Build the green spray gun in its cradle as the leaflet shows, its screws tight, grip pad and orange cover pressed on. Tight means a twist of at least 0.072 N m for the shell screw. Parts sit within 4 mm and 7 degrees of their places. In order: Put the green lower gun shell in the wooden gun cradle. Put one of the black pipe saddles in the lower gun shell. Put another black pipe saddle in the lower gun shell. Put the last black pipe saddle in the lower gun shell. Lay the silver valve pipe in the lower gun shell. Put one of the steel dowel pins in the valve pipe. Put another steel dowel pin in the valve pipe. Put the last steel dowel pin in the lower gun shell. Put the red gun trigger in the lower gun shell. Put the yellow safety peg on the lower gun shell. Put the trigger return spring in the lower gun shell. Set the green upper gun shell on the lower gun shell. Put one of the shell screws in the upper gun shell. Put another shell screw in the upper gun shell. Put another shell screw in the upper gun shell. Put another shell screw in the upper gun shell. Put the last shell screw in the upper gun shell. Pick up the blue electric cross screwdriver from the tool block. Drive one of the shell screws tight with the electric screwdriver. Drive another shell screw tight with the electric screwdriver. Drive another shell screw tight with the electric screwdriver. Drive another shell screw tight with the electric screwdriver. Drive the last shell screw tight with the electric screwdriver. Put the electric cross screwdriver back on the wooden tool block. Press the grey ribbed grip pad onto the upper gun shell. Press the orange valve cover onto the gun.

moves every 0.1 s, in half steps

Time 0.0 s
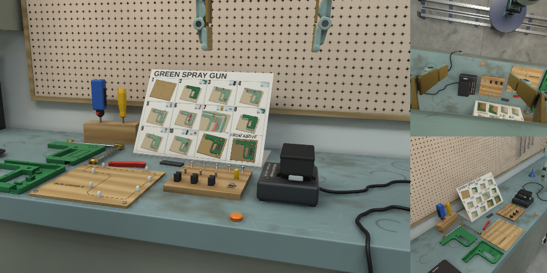C513 R524500420500600500403500526176e461342353

R500500500500500500460
R482508508500500500460
R456520520500500500460
R428532533500500500469
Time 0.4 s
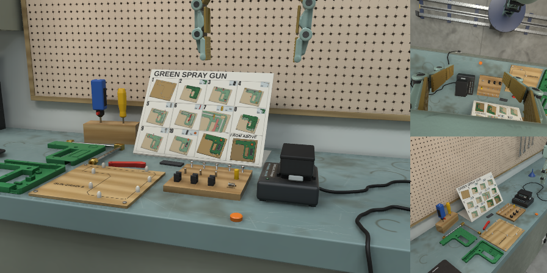C513 R519503423500600500403500526144e460342354

R411538541
R402542545
R398544546
R399544545
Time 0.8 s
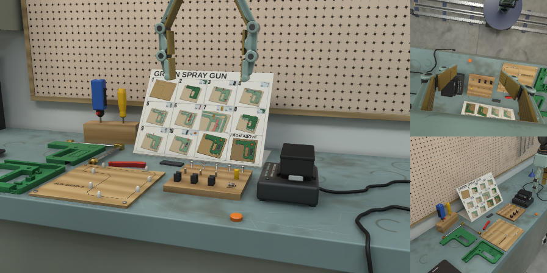C513 R499512432501600499403501526134e453343361

R399544545
R399544545
R398544546
R399544545
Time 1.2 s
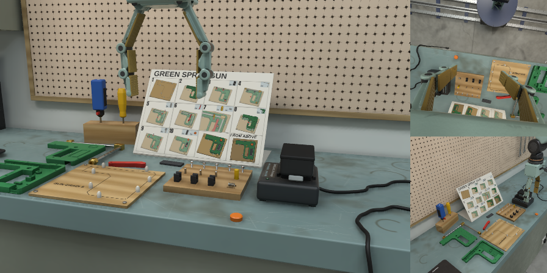C513 R478521441502600499403502526134e446345371

R399542545
R401542546
R400544548
R400544548
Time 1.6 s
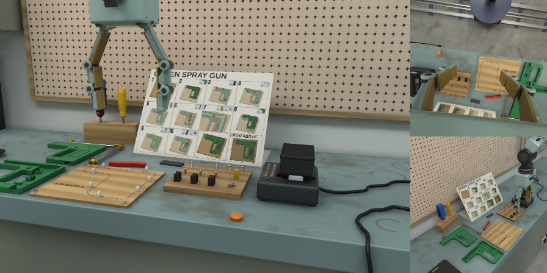C513 R458530450502600499403502526134e438350382

R399544545
R399544545
R398544546
R398544546
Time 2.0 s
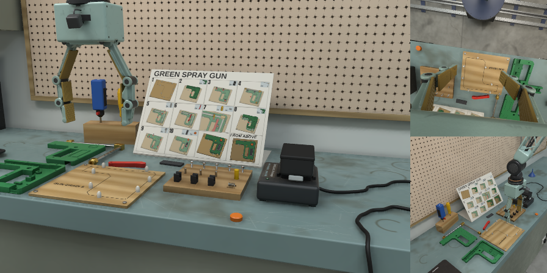C513 R438539459502600499403502526134e428355393

R400544548
R400544548
R398544546
R398544546
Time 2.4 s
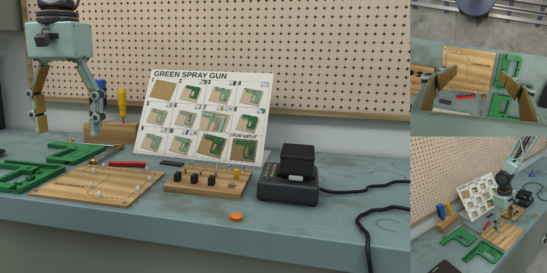C513 R417548468502600499403502526134e416363404

R399544545
R400544548
R400544548
R405548544
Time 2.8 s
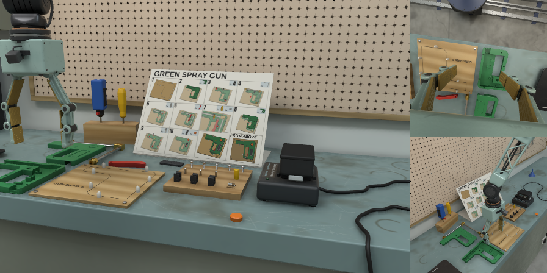C513 R397557478501600499403502526134e403372414

R416550541
R441550528
R472544513
R493528505
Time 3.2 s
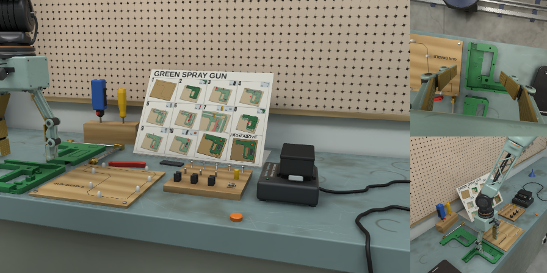C513 R387566482501600499403501526134e395381421

hold
hold
hold
hold
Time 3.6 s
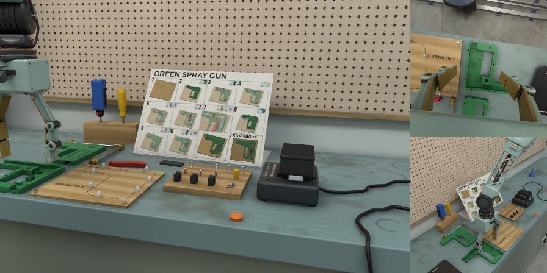C513 R387567482500600500403500525134e395381422

hold
hold
R496530502500500500483
R492554503
R495560503
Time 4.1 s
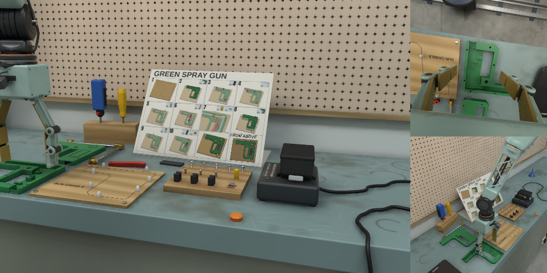C513 R386572483500600500403500526130e394385425

R499536502
R500514500
hold
hold
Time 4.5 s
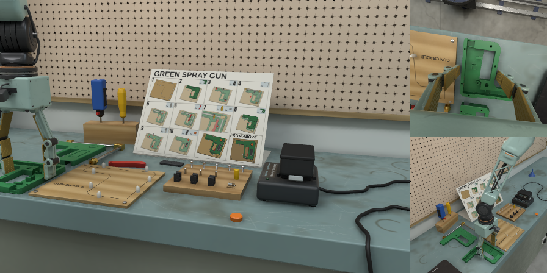C513 R386577483500600500403500526117e394389428

R500498500500500500460
R500500500500500500460
R500500500500500500460
R500500500500500500460
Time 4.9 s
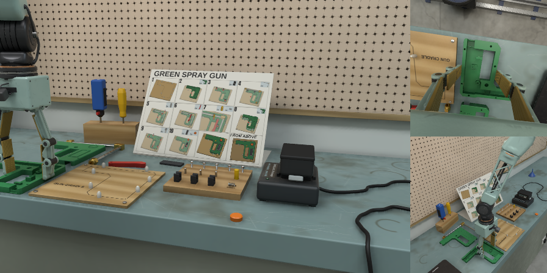C513 R386577483500600500403500526108e394388428

R500500500500500500490
R500500500500500500490
R500500500500500500490
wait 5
R500480500
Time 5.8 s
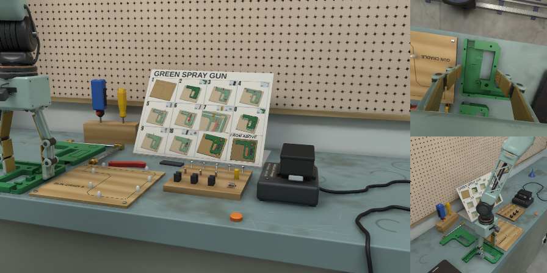C513 R386577483500600500403500526107e394388428

R504460498
R527442494
R555446492
R584464489
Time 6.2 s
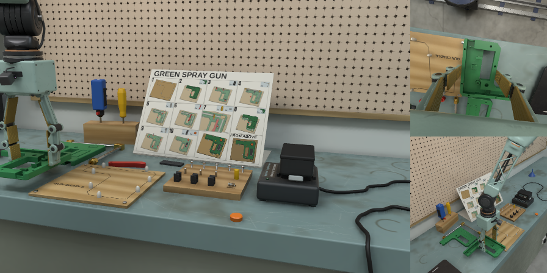C513 R393566482500600501403500525107e398381422

R603484486
R610498487
R611498486
R610498484
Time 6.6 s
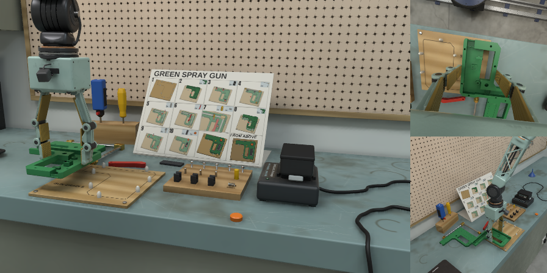C513 R415565479498600500403498525107e413378420

R610500484
R610498484
R607498487
R598504488
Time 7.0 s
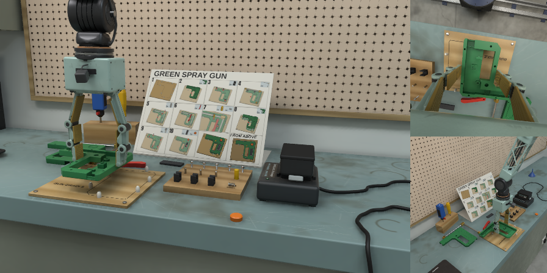C513 R437565476498600500403498525107e428378419

R584514489
R553524494
R523526499
R502520501
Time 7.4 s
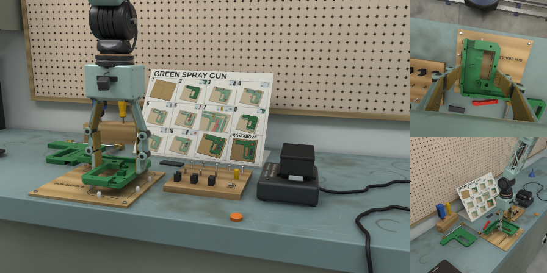C513 R447570475499600500403499526107e437381420

hold
hold
R500498500
hold
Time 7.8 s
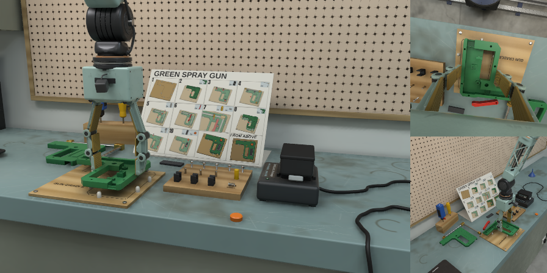C513 R446570474500600500403500525107e436381421

hold
hold
R513502498
R524506494
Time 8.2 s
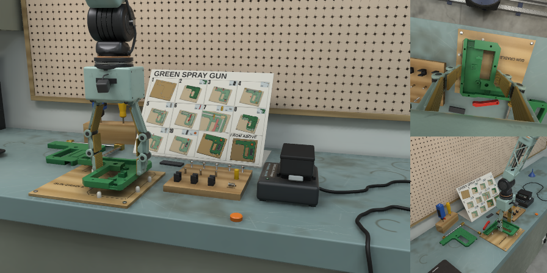C513 R448571474500600500403500525107e436381421

R521512494
R508516497
R500520500
R500520500
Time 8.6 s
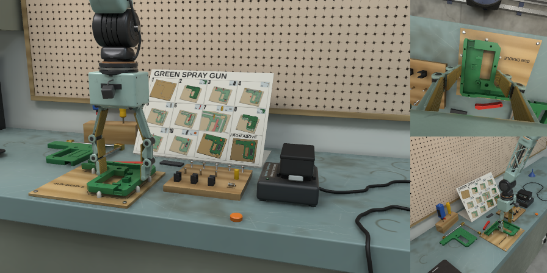C513 R450574474500600500403500525107e439383422

hold
R500502500
hold
hold
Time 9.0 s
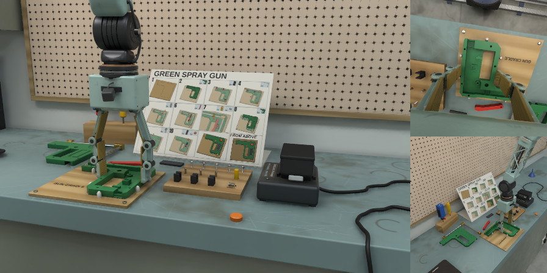C513 R450575474500600500403500525107e439385423

R500500500501500498510
hold
hold
hold
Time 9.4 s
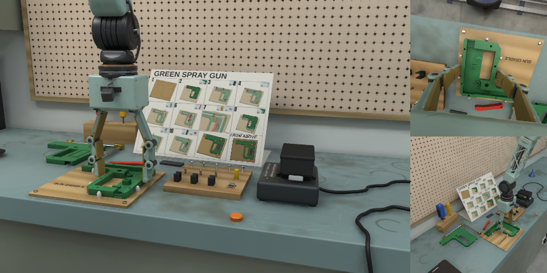C513 R450575474500600500403500525118e439384423

R500496500
R500476500
R506454500500500500460
R525440498500502500460
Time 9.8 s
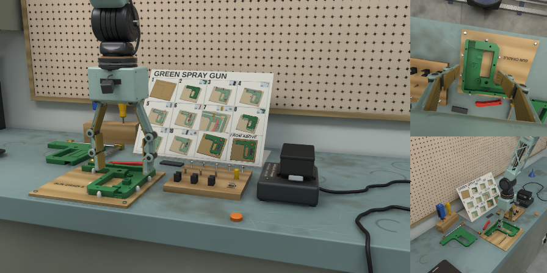C513 R450569474501600501403500525116e438381420

R552442498499502502460
R579460498499502502460
R595478498499500502460
R602492496500500500460
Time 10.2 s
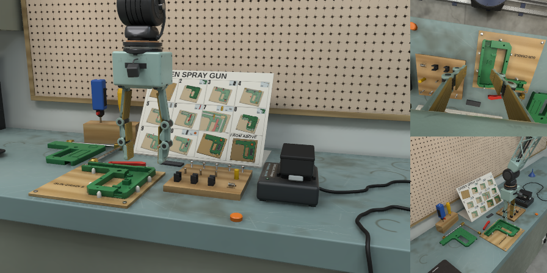C513 R467562473499600500404499526075e447377414

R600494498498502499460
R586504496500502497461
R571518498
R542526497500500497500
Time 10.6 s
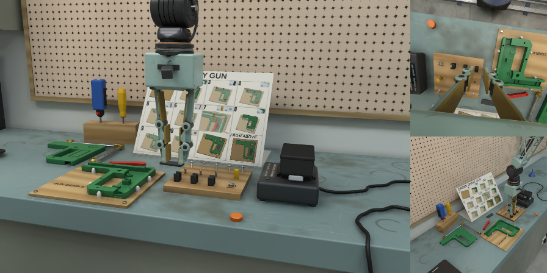C513 R484563473499600500404499527030e458379412

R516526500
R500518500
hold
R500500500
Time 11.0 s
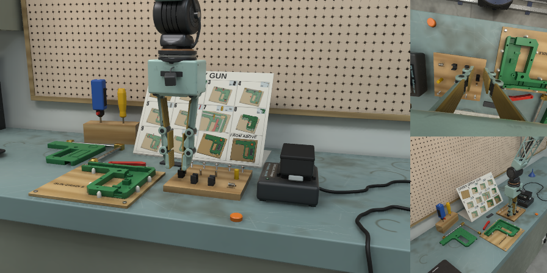C513 R484566472500600500404500527030e460382414

hold
hold
hold
hold
R504500520
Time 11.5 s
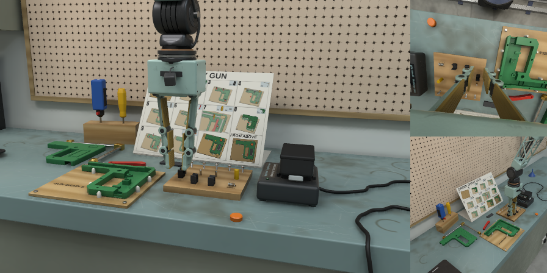C513 R484566473500600500404500527030e460382414

R508500536
R510502540
R506502527
R502500515
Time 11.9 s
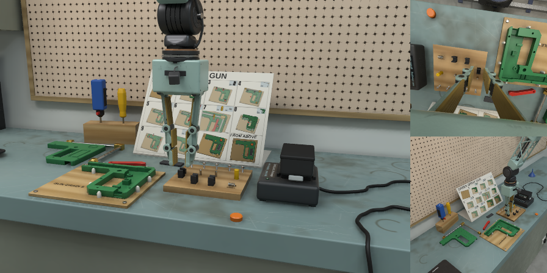C513 R486566480500600499404500527030e460385417

hold
hold
hold
hold
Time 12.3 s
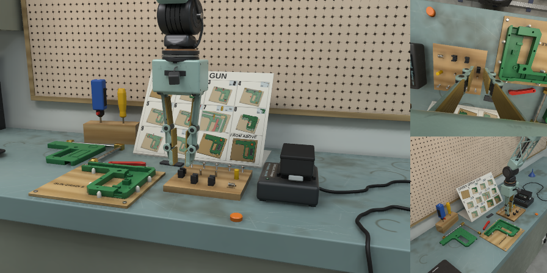C513 R486566480500600500404500527030e460385417

hold
hold
R500508500500498500494
R500516500
R500524500500498500500
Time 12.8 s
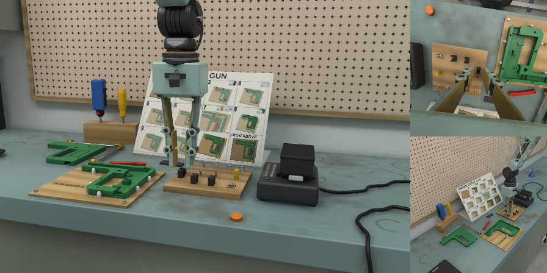C513 R486568480500600500404500526030e460386418

R500524500
R500518500
hold
hold
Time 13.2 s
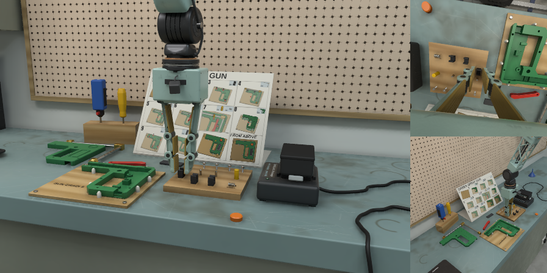C513 R486571480500600500403500526024e461388419

R500498500500500500476
hold
hold
hold
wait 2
